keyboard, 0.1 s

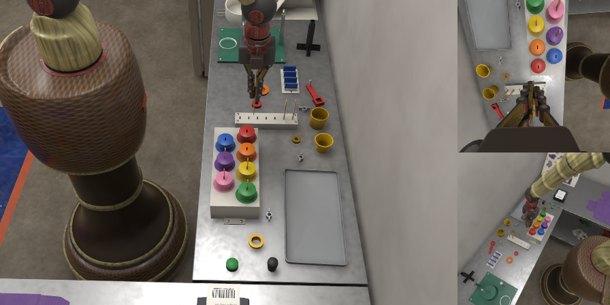R 69 876 916, 1 100 3, -100 1 4, 1. Camera 1093, 0 78 62, 100 0 0

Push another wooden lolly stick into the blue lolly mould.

> a16 r3 s15 x1
